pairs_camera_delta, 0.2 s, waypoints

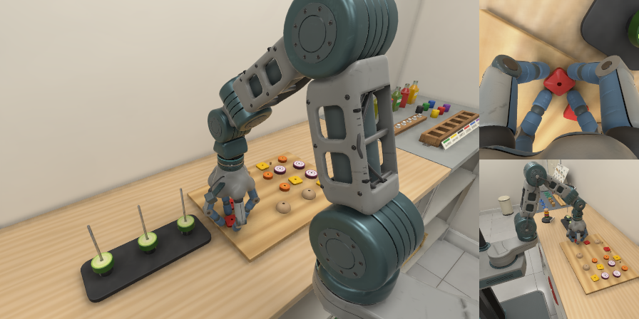R -19 147 693, 0 85 52, -36 -48 80, 41, tips 0 -30 157, 28 0 157, 0 30 157, -28 0 157. Base. Camera 516, -1 -86 -52

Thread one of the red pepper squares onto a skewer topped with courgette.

position x=+0 y=+6 z=+4 grip=-24 thumb thumb_x=+0 thumb_y=+10 thumb_z=-4 index index_x=-13 index_y=+0 index_z=-6 middle middle_x=+0 middle_y=-15 middle_z=-6 ring ring_x=+13 ring_y=+0 ring_z=-6 | base forward=+0 left=+0 turn_left=+0.0
